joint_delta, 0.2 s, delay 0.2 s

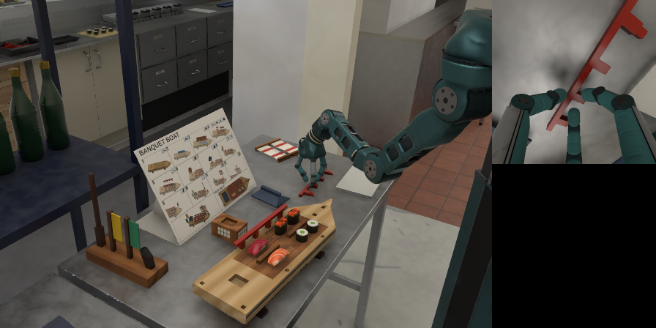R joints 67 31 76 19 -78 146, 305 -458 30, -7 5 -100, -84 54 9, 26, tips 0 -21 152, 19 11 153, -19 11 152. Torso joints 663. Base. Camera 607 962 831, -4 -89 -46, -100 4 2

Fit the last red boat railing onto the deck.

R500496471503532488501t500500500i500500500m500500501 B500500500
